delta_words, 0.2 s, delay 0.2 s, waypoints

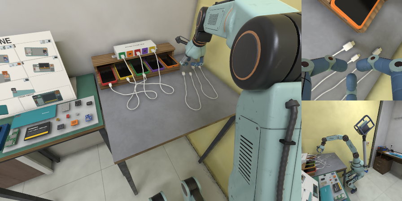R 201 375 621, -2 92 40, 86 -19 48, 17, tips 0 -16 132, 15 8 133, -15 8 132. Base. Head -22 47. Camera 466, 0 73 68, 100 0 0

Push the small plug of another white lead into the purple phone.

R right 29 down 34 near 3 tipnear 1 cw 2 tipright 1 close 1t500500500i499500500m500500500 B500500500 E500497
